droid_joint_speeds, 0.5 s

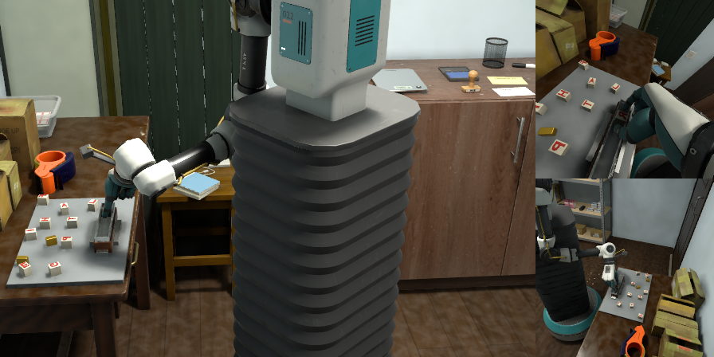R joints -11 9 96 -31 -95 137, 279 -414 818, 28 -21 -94, -62 -78 -1, 21, tips 15 21 124, 15 72 125, 7 43 68, -10 42 61, -22 40 54. Torso joints 449. Base. Camera 1103 974 1712, -62 -63 -46, -72 70 1

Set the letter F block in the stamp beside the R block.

[-0.10, 0.29, 0.18, 0.28, 0.09, -0.36, 0.78, 0.000, 0.000, 0.000, 0.000, 0.000, 0.000, -0.002, -0.001, 0.007, 0.000, -0.001, 0.009, 0.001, -0.002, 0.006, 0.000, 0.000, 0.000, 0.000]
